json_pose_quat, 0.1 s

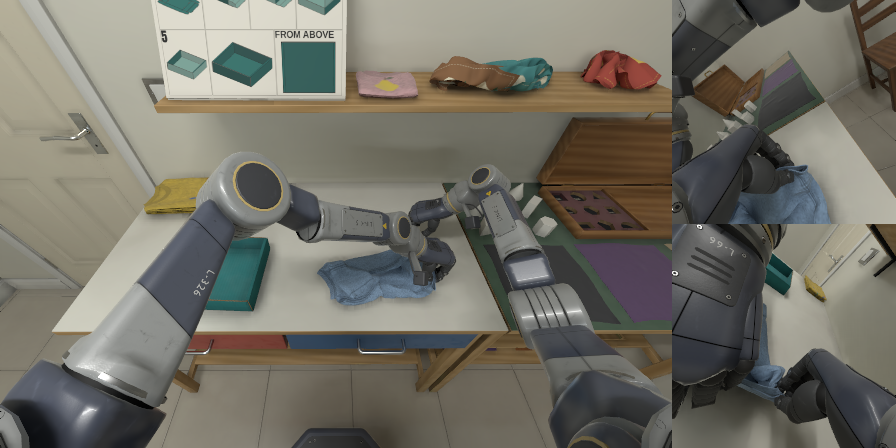R 617 -237 870, 0 0 -100, 27 96 1, 0, tips 14 39 124, 20 52 126, 3 46 125, -13 46 122, -28 49 109. L 484 -250 869, 2 -13 -99, -17 98 -14, 0, tips 14 -39 126, 21 -51 126, 5 -50 126, -13 -47 121, -27 -49 110. Base. Head 0 46. Camera 116 -2 1445, 69 0 -72, 0 -100 0
{"right": {"position": [0.617, -0.237, 0.870], "rotation": [0.002, 0.139, 0.990, 0.002], "gripper": 0.000, "thumb": [0.014, 0.039, 0.124], "index": [0.020, 0.052, 0.126], "middle": [0.003, 0.046, 0.125], "ring": [-0.013, 0.046, 0.122], "little": [-0.028, 0.049, 0.109]}, "left": {"position": [0.484, -0.250, 0.869], "rotation": [0.006, -0.085, 0.994, -0.068], "gripper": 0.000, "thumb": [0.014, -0.039, 0.126], "index": [0.021, -0.051, 0.126], "middle": [0.005, -0.050, 0.126], "ring": [-0.013, -0.047, 0.121], "little": [-0.027, -0.049, 0.110]}, "base": [0.000, 0.000, 0.000], "head": [-0.001, 0.799]}

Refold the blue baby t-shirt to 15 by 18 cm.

{"right": {"position": [0.617, -0.251, 0.861], "rotation": [-0.002, 0.139, 0.990, -0.004], "thumb": [0.018, 0.059, 0.116], "index": [0.020, 0.038, 0.121], "middle": [0.004, 0.041, 0.122], "ring": [-0.013, 0.047, 0.122]}, "left": {"position": [0.484, -0.265, 0.861], "rotation": [0.009, -0.092, 0.993, -0.072], "thumb": [0.018, -0.066, 0.115], "index": [0.019, -0.036, 0.119], "middle": [0.005, -0.043, 0.122], "ring": [-0.013, -0.048, 0.121], "little": [-0.028, -0.050, 0.110]}, "head": [-0.001, 0.797]}
